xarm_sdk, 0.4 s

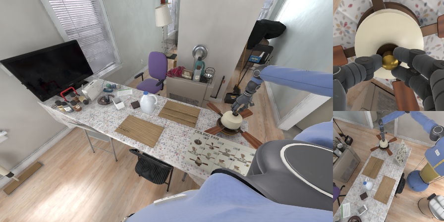R 514 -863 991, -1 0 -100, 25 97 0, 13, tips 0 -20 176, 15 16 177, -15 15 176. Base. Head -23 46. Camera 128 -44 1698, 64 -27 -72, -39 -92 -1
arm.set_servo_cartesian([514.0, -863.0, 990.9, -180.0, -0.6, 165.7])
arm.set_gripper_position(73)
arm.move_thumb(0.0, -19.8, 175.7)
arm.move_index(15.2, 16.2, 177.0)
arm.move_middle(-15.2, 15.5, 176.4)
base.move(0.0, 0.0, 0.0)
head.move(-22.9, 45.8)

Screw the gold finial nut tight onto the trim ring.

arm.set_servo_cartesian([512.4, -860.7, 990.9, -180.0, -0.5, 122.0])
arm.set_gripper_position(0)
arm.move_thumb(0.0, -1.4, 168.6)
arm.move_index(15.2, 3.2, 171.0)
arm.move_middle(-15.2, 5.6, 172.5)
head.move(-22.8, 45.8)
